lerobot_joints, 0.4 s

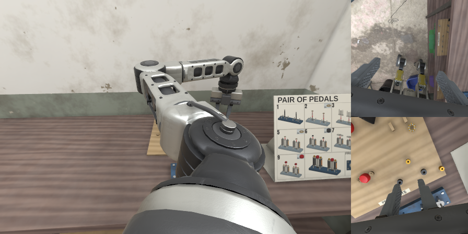R joints 97 47 82 98 84 91 -55, 13 -633 142, -1 0 -100, -100 0 1, 33. L joints 137 21 -114 75 -48 97 -132, 452 109 357, 0 0 -100, 0 -100 0, 110. Torso joints 410. Base. Head -74 32. Camera 64 -86 456, 23 -82 -52, -96 -27 0
{"right_j1.pos": 97.5, "right_j2.pos": 46.6, "right_j3.pos": 82.3, "right_j4.pos": 97.8, "right_j5.pos": 84.2, "right_j6.pos": 91.4, "right_j7.pos": -54.9, "right_grip.pos": 30, "left_j1.pos": 136.6, "left_j2.pos": 20.7, "left_j3.pos": -113.7, "left_j4.pos": 75.4, "left_j5.pos": -47.7, "left_j6.pos": 97.5, "left_j7.pos": -131.7, "left_grip.pos": 100, "t1.pos": 409.8, "forward.pos": 0.0, "left.pos": 0.0, "turn_left.pos": 0.0, "pan.pos": -74.4, "tilt.pos": 31.5}

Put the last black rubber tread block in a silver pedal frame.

{"right_j1.pos": 99.6, "right_j2.pos": 54.7, "right_j3.pos": 83.1, "right_j4.pos": 72.7, "right_j5.pos": 84.6, "right_j6.pos": 90.2, "right_j7.pos": -66.3, "right_grip.pos": 33, "left_j1.pos": 136.6, "left_j2.pos": 20.7, "left_j3.pos": -113.7, "left_j4.pos": 75.4, "left_j5.pos": -47.7, "left_j6.pos": 97.5, "left_j7.pos": -131.7, "left_grip.pos": 100, "t1.pos": 409.8, "forward.pos": 0.0, "left.pos": 0.0, "turn_left.pos": 0.0, "pan.pos": -74.3, "tilt.pos": 31.5}
